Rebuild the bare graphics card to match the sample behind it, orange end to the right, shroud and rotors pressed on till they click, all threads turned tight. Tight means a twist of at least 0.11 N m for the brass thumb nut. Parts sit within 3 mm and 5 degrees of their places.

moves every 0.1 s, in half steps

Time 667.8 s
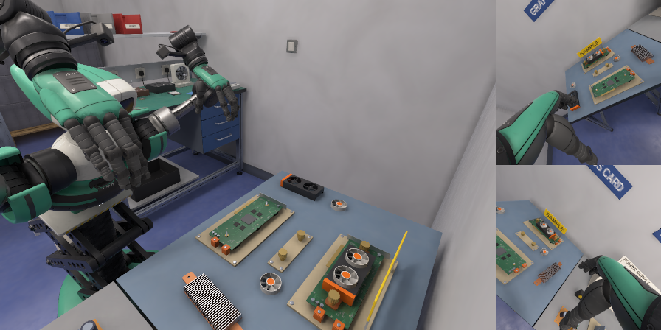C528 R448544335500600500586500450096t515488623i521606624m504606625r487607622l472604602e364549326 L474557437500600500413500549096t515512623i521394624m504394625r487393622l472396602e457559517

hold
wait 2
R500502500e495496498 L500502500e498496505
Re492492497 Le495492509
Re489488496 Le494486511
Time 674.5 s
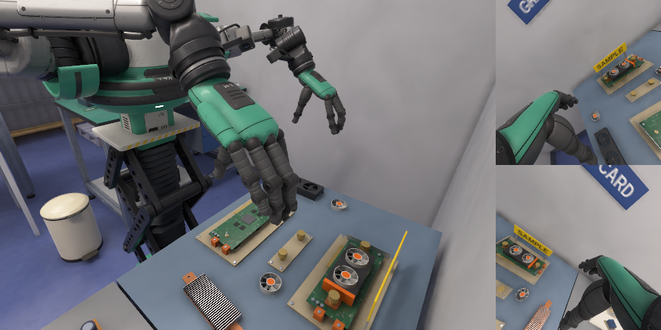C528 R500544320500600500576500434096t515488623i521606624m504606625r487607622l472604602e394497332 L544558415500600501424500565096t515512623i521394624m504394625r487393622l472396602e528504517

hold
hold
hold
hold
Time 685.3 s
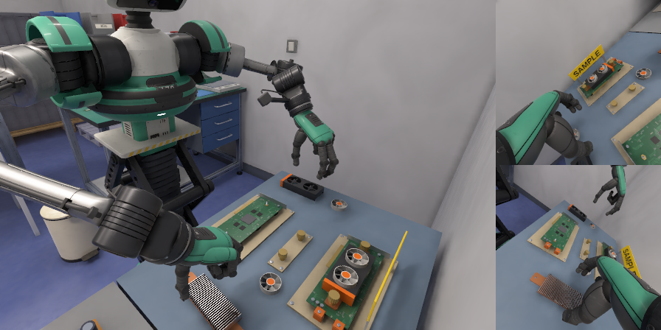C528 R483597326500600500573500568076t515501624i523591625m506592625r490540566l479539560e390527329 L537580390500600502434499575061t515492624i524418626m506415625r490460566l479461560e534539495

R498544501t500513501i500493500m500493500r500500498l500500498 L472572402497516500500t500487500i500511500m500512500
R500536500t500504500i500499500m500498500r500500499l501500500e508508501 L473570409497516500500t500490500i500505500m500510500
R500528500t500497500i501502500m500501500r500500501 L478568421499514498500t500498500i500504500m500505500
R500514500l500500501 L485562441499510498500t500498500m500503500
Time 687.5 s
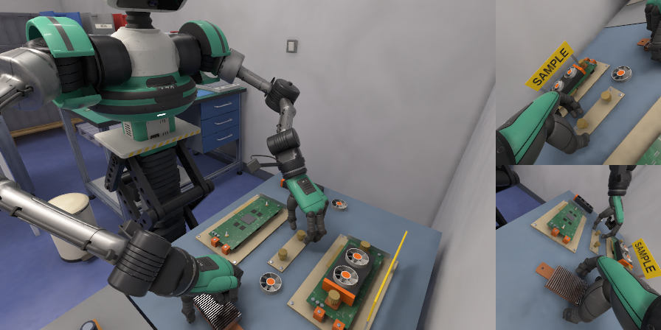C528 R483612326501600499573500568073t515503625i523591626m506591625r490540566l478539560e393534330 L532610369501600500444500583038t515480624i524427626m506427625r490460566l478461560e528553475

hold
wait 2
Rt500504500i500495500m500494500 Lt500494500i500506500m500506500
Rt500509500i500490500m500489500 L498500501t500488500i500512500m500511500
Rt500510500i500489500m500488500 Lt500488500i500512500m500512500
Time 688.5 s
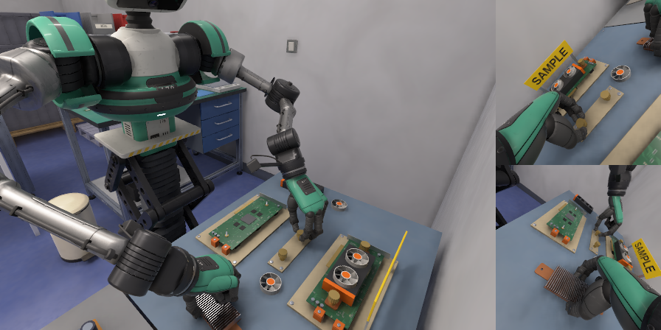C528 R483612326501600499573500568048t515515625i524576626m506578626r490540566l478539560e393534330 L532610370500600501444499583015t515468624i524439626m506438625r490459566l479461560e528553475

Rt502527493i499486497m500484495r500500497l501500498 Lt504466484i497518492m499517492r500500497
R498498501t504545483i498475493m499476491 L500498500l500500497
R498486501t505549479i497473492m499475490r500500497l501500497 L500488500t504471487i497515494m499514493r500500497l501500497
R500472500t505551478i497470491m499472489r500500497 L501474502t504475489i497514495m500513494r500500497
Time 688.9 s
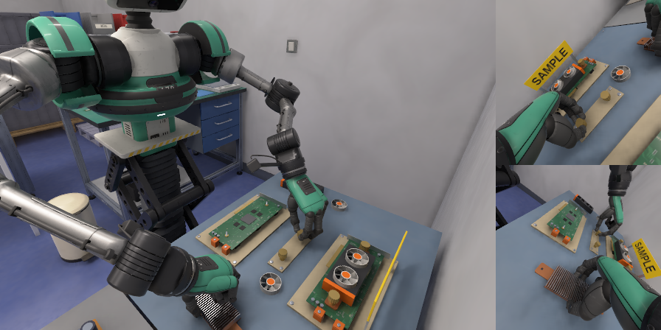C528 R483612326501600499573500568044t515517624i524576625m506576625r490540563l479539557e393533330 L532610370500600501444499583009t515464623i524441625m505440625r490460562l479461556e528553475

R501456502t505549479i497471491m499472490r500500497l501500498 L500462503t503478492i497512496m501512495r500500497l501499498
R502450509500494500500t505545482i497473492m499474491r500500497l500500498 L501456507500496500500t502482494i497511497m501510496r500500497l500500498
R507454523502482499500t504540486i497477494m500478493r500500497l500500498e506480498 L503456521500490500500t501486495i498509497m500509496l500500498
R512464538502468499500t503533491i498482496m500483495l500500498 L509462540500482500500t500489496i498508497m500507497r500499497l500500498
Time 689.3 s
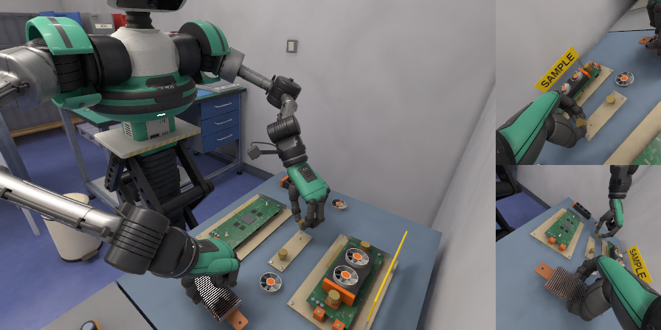C528 R483603328502600499570499572044t515516624i523575625m506575625r490540560l479540555e392530329 L532601372500600501441500581010t516465624i524440626m506439625r491460559l479460553e530550476

R519476558500452500500t502526494i499485497m500486496r500501497l500501498 L516474566500470500500t500493498i498506498m500505498l500499498e511486549
R525488574500438500500t501522496i499487498m500488497l500501498 L521486588500460500500t500494498i498505498m500504498
R527496583500430500500t501519496i500488498m500489497l500501498 L525494604500454500500t500492498m500505498r499499499l500499499
R527498585500428500500t501520496r499501499e581506514 L525498611501450502500t501491497i499506498l500499499
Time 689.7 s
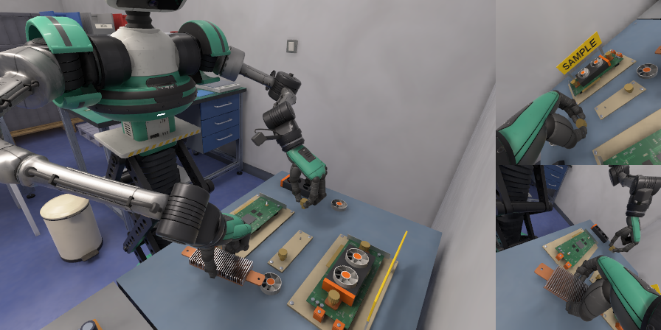C528 R488600342502600500535500594045t515515625i524575626m506575626r490541557l478541552e403531330 L536598388501600500423501563012t515467624i524441625m506440625r490459557l479459551e531548489

R527498585500426500500t501528494i499486497m500487496l500501499e587502520 L524500609503450500500t501487496i499507498m500506497r499499499
R526498587500426500500t503537489i498481495m499482494r500502499e592502526 L522500601503454500500t501486495m500507497r500498499
R527498585498426501500t504543486i497478494m499479493 L517502583502462499500t501485495i498508497
R527498585498428501500t504543485 L513502563502472499500r500499500
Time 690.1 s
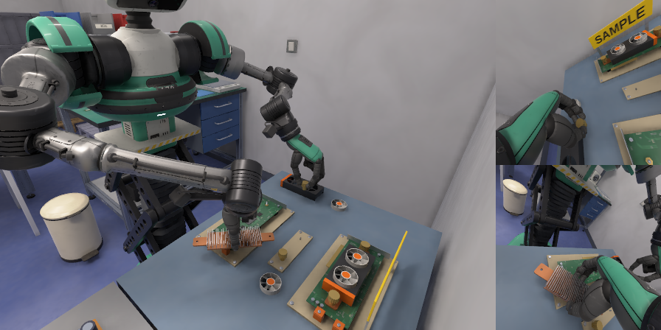C528 R493600359502600500483500599044t515515624i524574625m506574625r490543556l478542551e420531336 L540598408501600500407501536011t516466624i524441625m506440625r490457556l478459551e530546502

R528498587500428500500 L508500533501484502500t501486496
R527498585500428500500t504540487i498479495m500480493e586500555 L502500511501494502500
R524502575500436500500t503537489i498480495m500481494e576498556
R520506562500446500500t503533491i498482496m499483495e562500552
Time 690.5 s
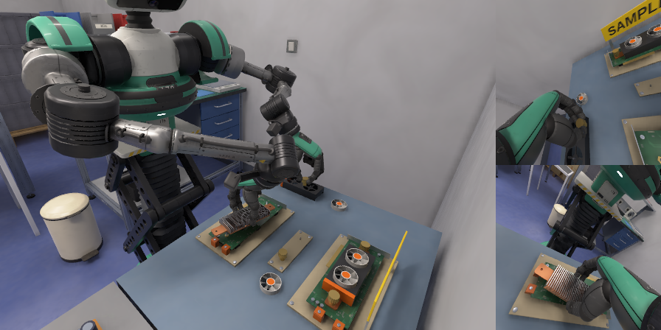C528 R499600376502600500438501578044t515516624i524574625m507575626r490543556l478542551e438532347 L541598412500600500404500529011t516466624i524441625m506440625r490457556l478459551e529546505

R513512542500462500500t503530493i498484497m499485496 Lt501487496
R508512527499478498500t502526494i499486497m499486496 Lt501488496i499507498
R502508511t502524495i499486497m500487496 Lt500489496m500506497
R501502504500498500500t502523495i499487497m500488496 Li499506498
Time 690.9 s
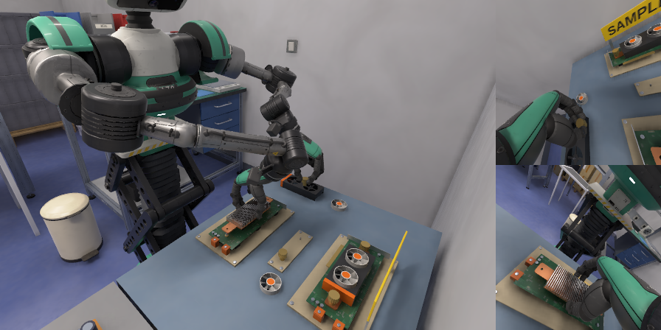C528 R501603383502600500424501565045t515515624i524575626m506575626r490543556l478542551e444533353 L541598412500600500404500529011t516466624i524441625m506440625r490457556l478459551e529546505

R499498498500500500500t502525495m500487496 Lt500490497
R500498500t502531493i498485497m499485496 Lt501489497i498506498
Rt503536490i498482496m499483494 Lt501487496i498507498m500507497
Rt503539489i498481496m499482494
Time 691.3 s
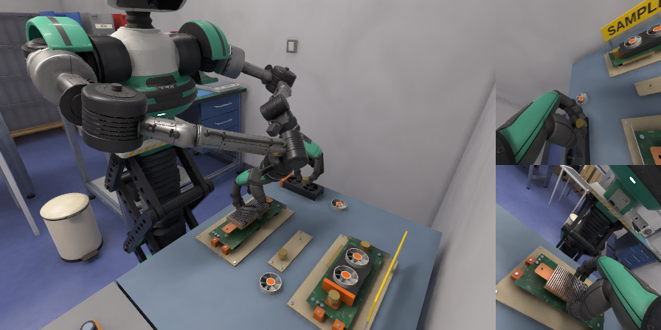C528 R501603383502600500424501565045t515515624i523574625m506574626r490543556l478542551e444533353 L541598412500600500404500529011t515466624i524441625m506440625r490457556l478459551e529546505

Rt503538489i498481495
hold
Rt503536490m500483494
Rt503534491i499482496 Lt501488496
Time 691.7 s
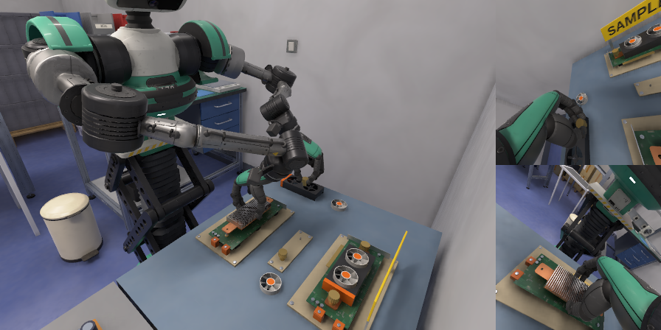C528 R501603383502600500424501565044t515515624i523574625m506574626r490543556l478542551e444533353 L541598412500600500404500529011t515466624i524441625m506440625r490457556l478459551e529546505

Rt502533492i499484496m500484495
R497500500500498500500t502532492m500485495 Lt501489497i498506498m500506498
R496502501t502531492
R496506501t502530493i498485497m499486496
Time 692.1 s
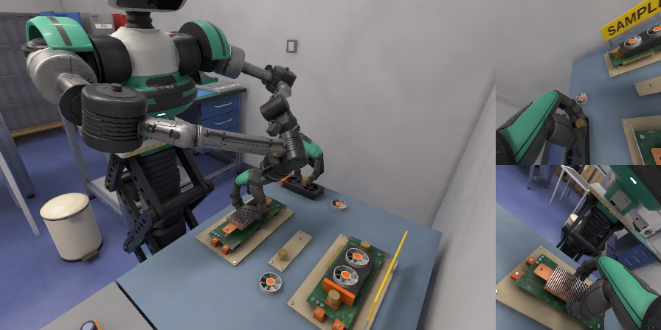C528 R500603383502600500424501565045t515515624i524574625m507574625r490543556l478542551e444533353 L541598412500600500404500529011t515466624i523441625m506440625r490457556l478459551e529546505

R497510503 Lt501490497
R498512501 Lt501491497i499506498
R498512501 Li499505498m500505498
R500512500 Lt500492498
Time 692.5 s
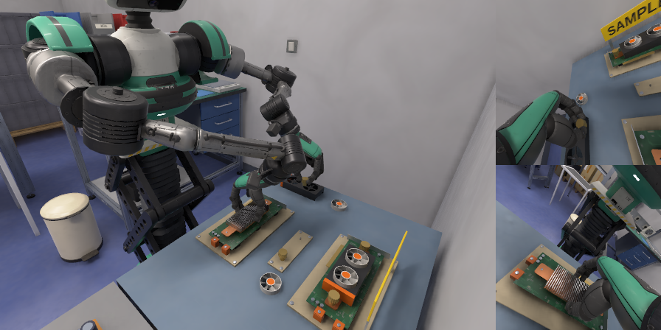C528 R500605383502600500424501565045t515515624i523574626m506574626r490543556l478542551e444535353 L541598412500600500404500529011t515467624i524441625m506440625r490457556l478459551e529546505

R500510500 Lt500491497
Lt501489497i499506498m500506497
Lt501488496i499507498
Lt501487496
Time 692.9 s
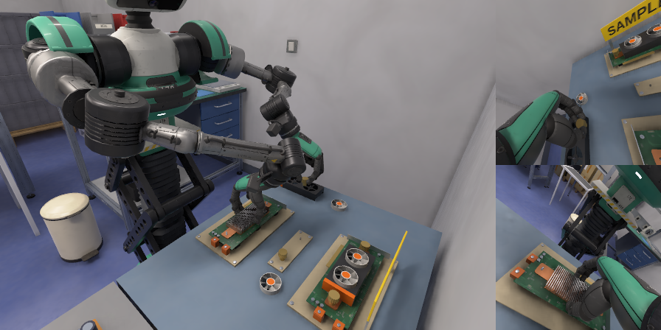C528 R500607383502600500424501565045t515515624i523574626m506574626r490543556l478542551e444535353 L541598412500600500404500529011t515467624i524441625m506440625r490457556l478459551e529546505

hold
Lm500507497
Rt502531492m500485495
hold
Lt500489497m500506497
R498500501t501524495i499488497m500489496
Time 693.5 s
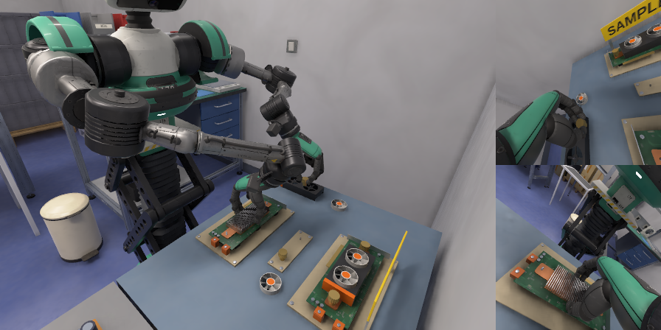C528 R500607383502600500424501565045t515515624i523574626m506574626r490543556l478542551e444535353 L541598412500600500404500529011t515466624i524441625m506440625r490457556l478459551e529546505

Rt500508499i500496499m500496499
Rt500499500i500501500m500501500 Li498506498
Rt500499500i500502500m500501500 Lt501490497
Rt500499500i500502500m500502500 Li499505498m501505498
Rt500499500i500502500m500502500
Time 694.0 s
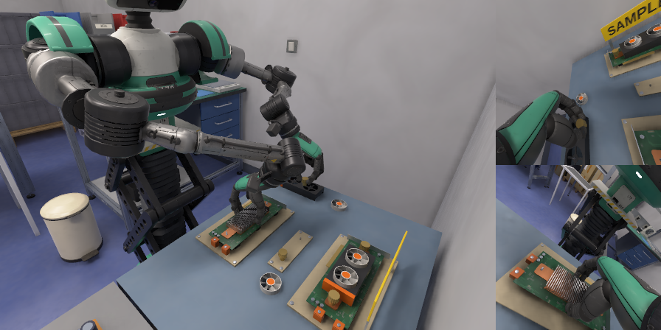C528 R500607383502600500424501565050t515512624i524576625m506576626r490543556l478542551e444535353 L541598412500600500404500529011t515467624i524441625m506440625r490457556l478459551e529546505

Rt500496500i500505500m500506500r500499501l500499501
Rt500494500i500508500m500508500r500497503l500500503 Lt500490497
Rt500497500i500506500r500498506l500499503 Li498506498
Rr500499504l501498506
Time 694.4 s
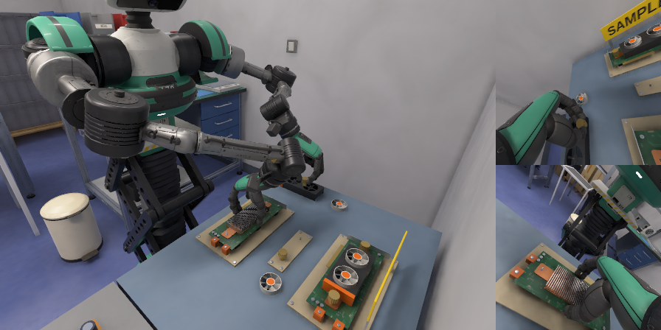C528 R500607383502600500424501565062t515507624i524584625m506584626r490540559l478541554e444535353 L541598412500600500404500529011t515467624i524441625m507440625r490457556l478459551e529546505

R500498500t500502500r500500503 L497498500
R500488500r500500502l500500503 L482500492
R499476498r500500502l500500502 L463500482
R500464497r500500502 L441502472
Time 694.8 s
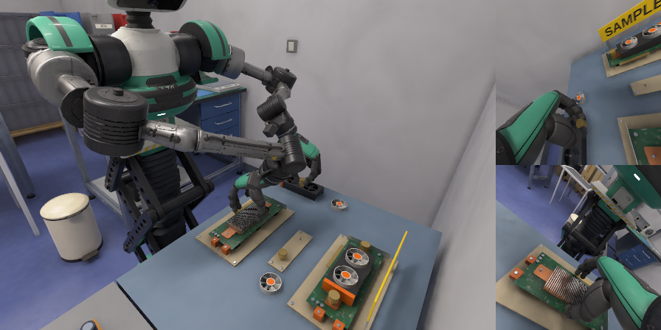C528 R500605383502600500424501565061t515509624i524584625m506585626r490540563l478540558e443534353 L537598411500600500404500529012t515467624i524441625m507440625r490457556l478459551e529547502

R503458495501504502500r500500502e499476493 L427502466e499524445
R509458486501514502500r500500502 L416504462e497526433
R516464473500526500500 L415506461t501489497m500506497
R525476459500540500500 L426510464
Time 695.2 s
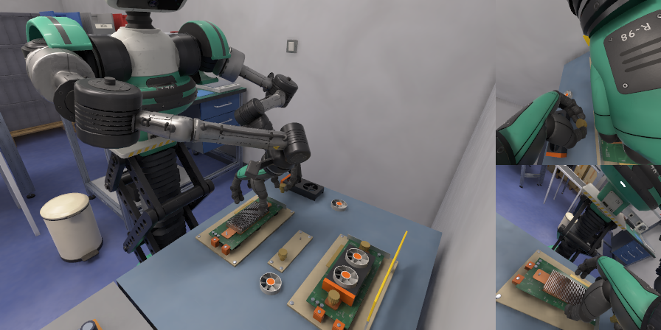C528 R502597380501600500430501571061t515509624i524584625m506585626r490540565l478539559e443530351 L521599403501600500404501529012t515467624i524441625m507440625r490457556l478459551e529553490

R535488446500554500500 L441512472501498502500
R541496437500562500500 L461514483
R543498433500566500500e495502494 L479514492
R543500433500568500500e492500494 L493508495t502489496m499506497
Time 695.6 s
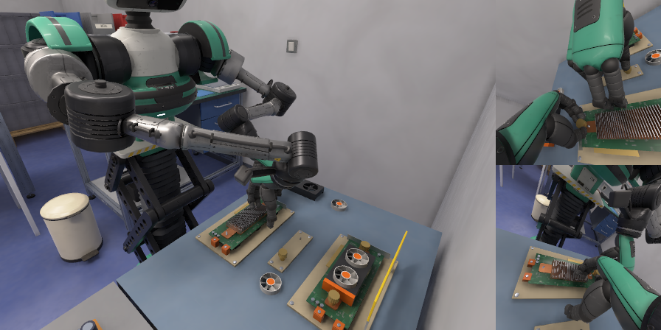C528 R510595368501600500465500594061t515509624i524584625m506585626r490540565l478539559e441531349 L513601399500600501404500528012t515467624i523441625m507440625r490457556l478459551e526557482

R543502433500568500500e495502497
R538506440500560500500 L498500501t502488496
R532512448499550498500 Lt502485495i499508497m500508496
R524522463499536498500 Lt502481494i498510497m500509496
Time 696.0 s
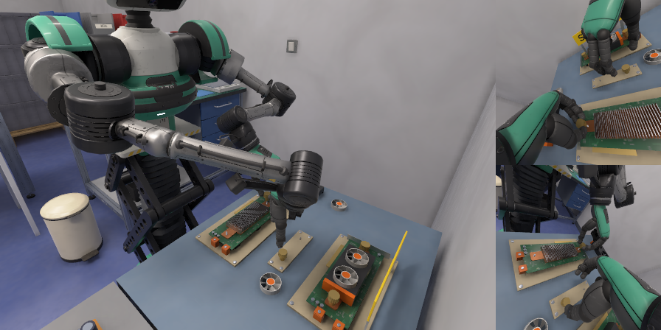C528 R517596356500600501507499600061t515509624i524584625m506585626r490540565l478539559e441532350 L512602399500600501404500528011t516467624i524441625m506440624r490457556l478459551e526557482

R516526476499524498500 Lt502481493i498510496
R508528491499512498500
R503522497 Lt501483494
R500514500 Li498510497
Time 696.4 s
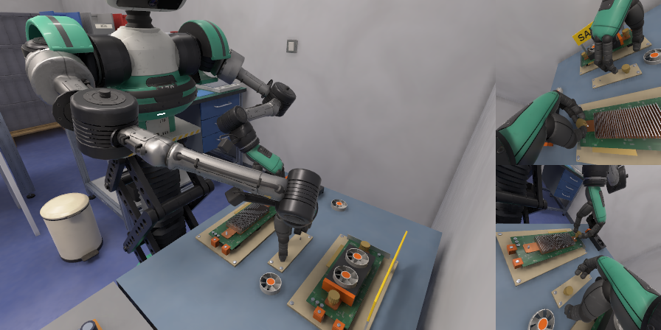C528 R520601353501600500518500598061t515509624i524584625m506585626r490540565l478539559e441535351 L512602399500600501404500528011t516466624i524441625m506440625r490457556l478459551e526557482

hold
Lt501484495i498509497
Lt501485495m500509496
Lt501486496i499508497m500508497
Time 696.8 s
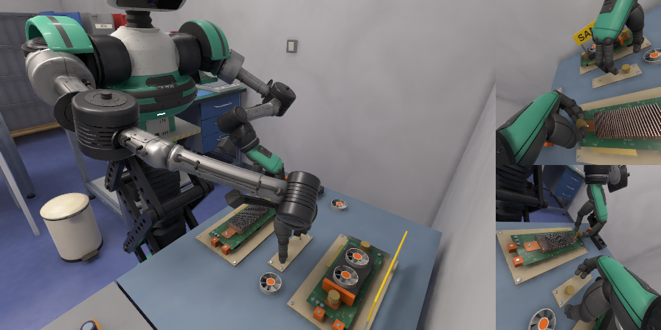C528 R520602353501600500518500598061t515509624i524584625m506585626r490540565l478539559e441535351 L512602399500600501404500528011t515467624i523441625m506440625r490457556l478459551e526557482

Lt501487496m500507497
Li499507498
Lt501488496i498506498
Rt500503500i500497500m500497500 L500500500t501490497m500506497
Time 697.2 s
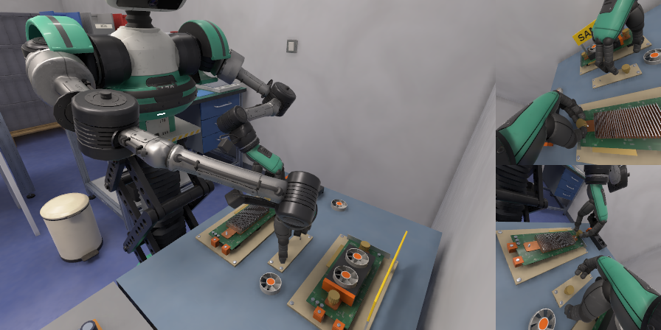C528 R520602353501600500518500598061t515509624i524584625m506585626r490540565l478539559e441535351 L512602399500600501404500528011t515467624i524441625m506440625r490457556l478459551e526557482

R500504500t500508500i500492500m500491500 Li499506498
R501508502t500501500i500499500m500499500 L500502500
R501518502t501514498i500494499m500494498r500500499l500500499 L502504499t501489497
R500524500498500501500t500501500i500497500m500497500r500500501l501500500 L502504499
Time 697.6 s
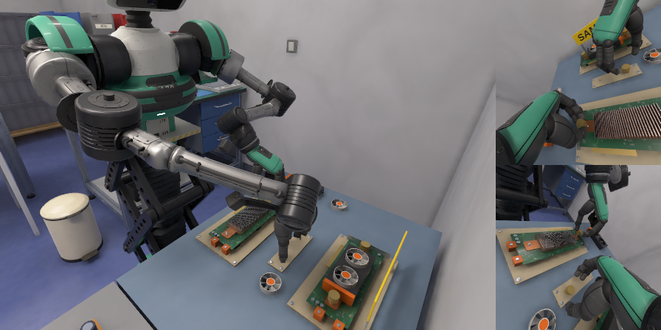C528 R520604353501600500518500598049t515515624i524579625m506580625r490540565l478539559e442536352 L513602399500600501404500528012t516467624i524441625m507440625r490457556l478459551e526557482

R498526501t500504500i500495500m500495500 L500506500499502498500
R498522501t499501501i500496501m500496501l500500501 L498508501
Rt501517497i499492499m500493498r500500499l500500499 L498506501
R500504500t500501500i500498500m500498500r499500500l500500501 L500504500
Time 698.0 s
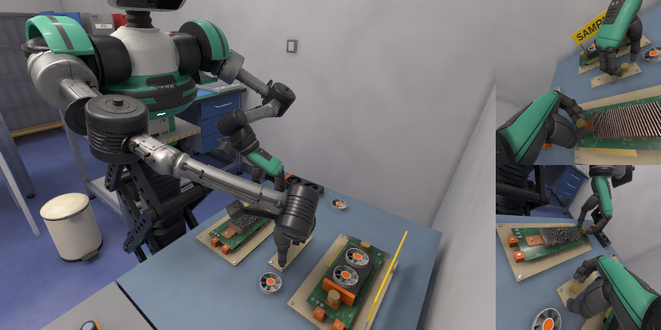C528 R519609353501600499518500598034t515523624i523572625m506572625r491540566l479539559e443539354 L512604399501600500404501529012t516467624i524441625m507440625r490457556l478459551e526558483

Rt500497500
Rm500502501l500500501
R500498500
Ri500501500
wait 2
Rt500505500i500494500m500495500
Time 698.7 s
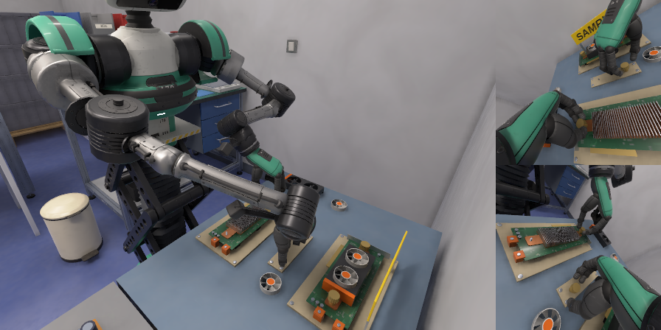C528 R520608353501600499518501598038t515521624i524573625m506573625r490540566l479539560e443539354 L513604399501600500404500529012t516467624i524441625m507440625r490457556l478459551e526558483

Rt500511500i500488500m500489500
Rt500511500i500488500m500488500
Rt500508500i500494500m500495500
Rt500503500i500497500m500497500
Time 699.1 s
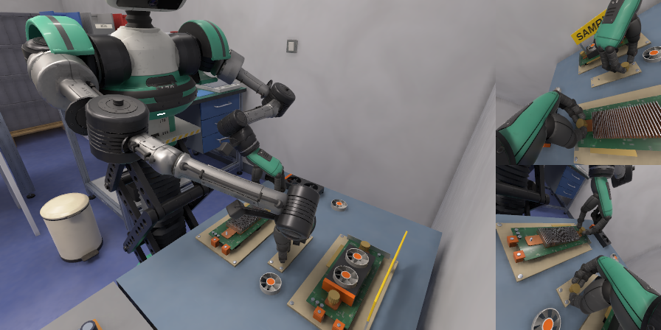C528 R520608353501600499518501598016t515531624i524562626m506562625r490540566l479539560e443539354 L513604399501600500404501529012t516467624i524441625m507440625r490457556l478459551e526558483

Rt500503499i499496499m500497499l500500499
Rt502517494i498488496m499490496r500500497l500500498
Rt503529487i497483493m499485492l501500497
Rt503526489i498485494m499487494r500500497
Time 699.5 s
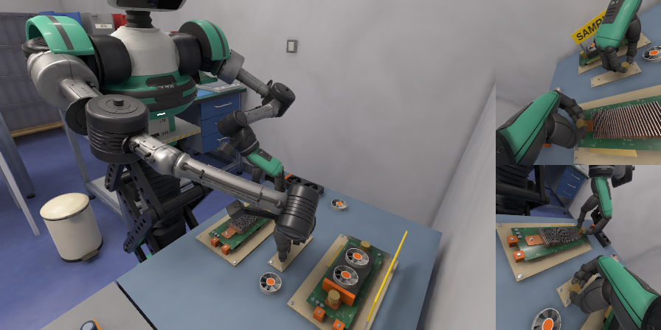C528 R520609353501600499518501598011t516534623i523560625m506560625r490540564l479539558e443539354 L513604399501600500404501529012t516467624i524441625m507440625r490457556l478459551e526558483

Rt502524490r500500497l501501497
Rt502522492r500500497
Rt501519493i497487495m501489495r500500497l500500498
Rt501516494i497489496m501490496r500501497l500500498
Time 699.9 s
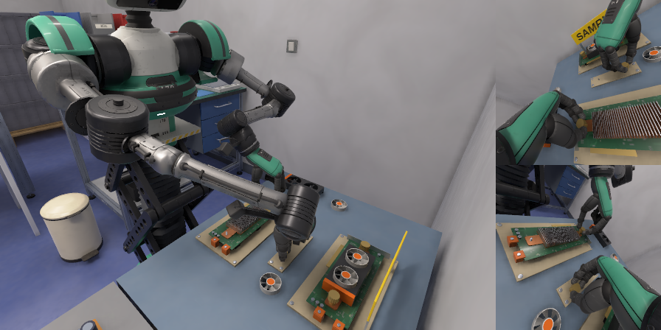C528 R520609353501600499518501598010t515534623i525559625m505559625r490540561l479540555e443539354 L513604399501600500404501529012t516467624i524441625m507440625r490457556l478459551e526558483

R500492500t501512496i498492497m501493497l500501498
R500482500t501510497i498493498r500501497l500501498
R499468498t501509497m500494497l500501498
R497458500500496500500i498494498r500501498l500501498
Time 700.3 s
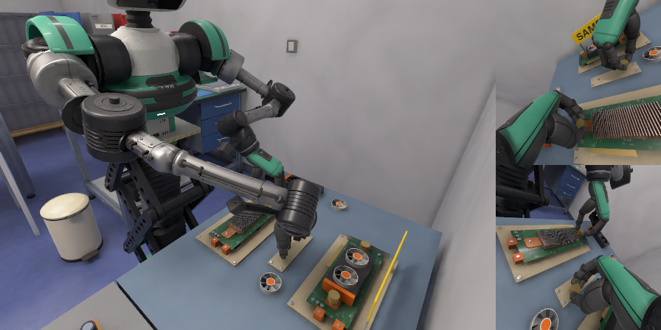C528 R520605353501600499518501598012t515533624i524559625m507560625r490541557l478541552e442537353 L513604399501600500404500529012t516467624i524441625m507440625r490457556l478459551e526558483

R491458505500486500500m499495498
R484464509500474500500t501512497i498493498m499494498r500502499e502476493
R474474512501460502500t502516495i498491497m500492497 Lt502490497i498505498m499505498
R468484515501444502500t502517495
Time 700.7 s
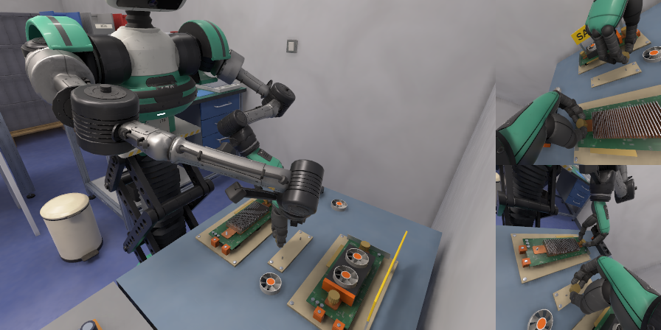C528 R517598354501600499501501600011t515533624i524559625m506559625r490543556l478542551e442533351 L513604399501600500404501529012t516467624i524441625m506440625r490457556l478459551e526558483

R461494519501434502500t502515495
R459498520500430500500t501513496i498492497m500493497 Lt502488496i499506498m500506497
R458500521500428500500t501511496i498493497 Lt502487496i499507498m500507497
R456500520500428500500t501510497m500494498e503488497 Lt502486496
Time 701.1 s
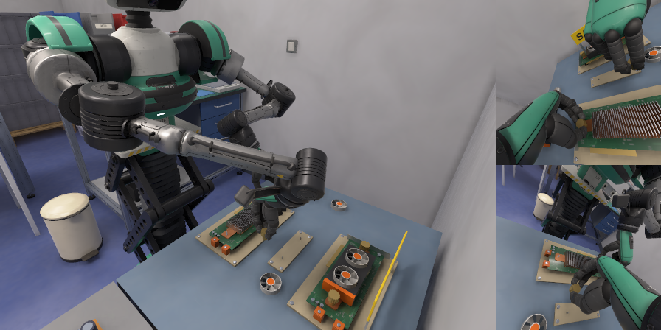C528 R509597358502600499455501589011t515533624i524559625m506560625r490543556l478542551e444532353 L512604399501600500404500529011t516467624i524441625m506440625r490457556l478459551e526558483

R456500520501428502500t501510497i499494498e499484496 Li499508497
R456500520500428503500t501512496i499493498m500494497e495486494
R458498521500428503500e493488492 Lt501488496i498507498
R456500520500428500500e492484488 Li498506498m500506497
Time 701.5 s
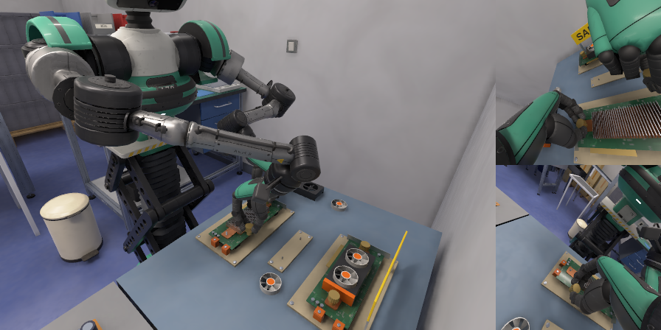C528 R500597362501600500417501556011t515533624i524559625m506560625r490543556l478542551e443529351 L513604399501600500404500529011t516467624i524441625m506440625r490457556l478459551e526558483

R456500520500430500500 Lt501489496
R458500519500430500500 Lt501489497i499506498
R462504520500436503500
R469508516500446503500t502513496m499493497 Lt501487496i499507498
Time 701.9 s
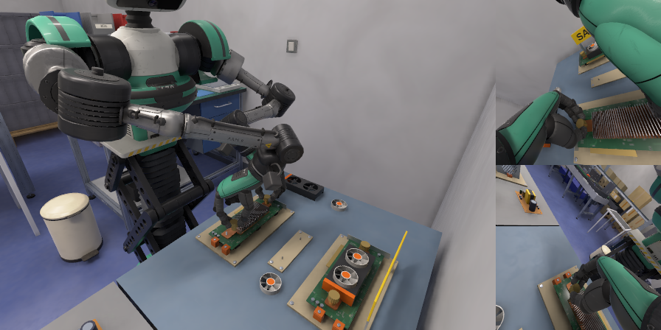C528 R491598366502600500401502510011t515533623i524559625m507560625r490543556l478542551e440526348 L513604399501600500404501529011t516467624i524441625m506440625r490457556l478459551e526558483

R477512513500460500500e496492495 Lt501486496
R484514506500476500500 Lt501487496
R491512502500488500500 Lt501488496
Lt501489497i499506498
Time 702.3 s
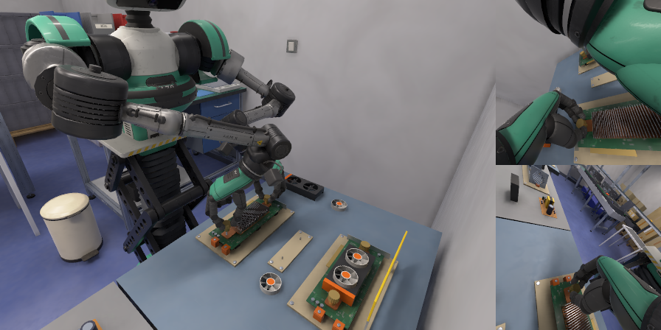C528 R488601367502600500401502489011t515533623i524559625m506559625r490543556l478542551e439526347 L512604399501600500404501529011t516467624i524441625m506440625r490457556l478459551e526558483

Lt501490497m500505498
hold
Lt501491497i498505498
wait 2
Lt501488497i499506498m500506497
Ri498492497 Lt501485495i499508497m500507496
Lt501484495
Lt501485495
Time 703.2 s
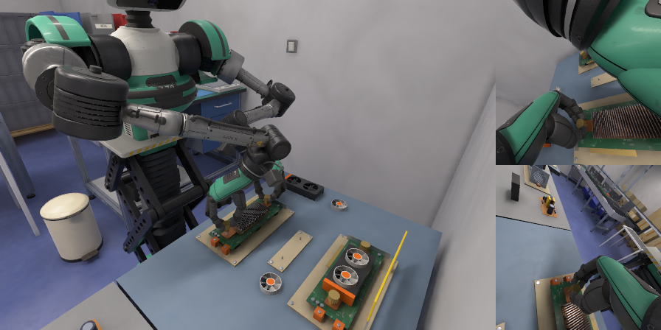C528 R488601367502600500401502489011t515533623i524558625m506559625r490543556l478542551e439526347 L513604399501600500404501529011t516467624i524441625m506440624r490457556l478459551e526558483

hold
R498500501
R498502501498498501500
R498504501i498492497
R500506500
R499506498
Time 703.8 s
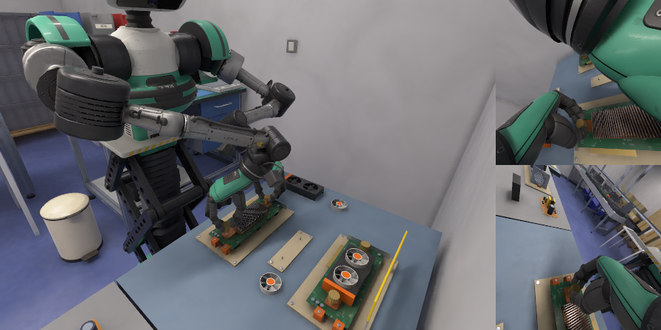C528 R488602367501600499401501488011t515533623i524558625m506559625r490543556l478542551e440526347 L513604399501600500404501529011t516467624i524441625m506440624r490457556l478459551e526558483

R499506498 Lt501484495i498508497m500508497
R500506500
hold
Lt501485495
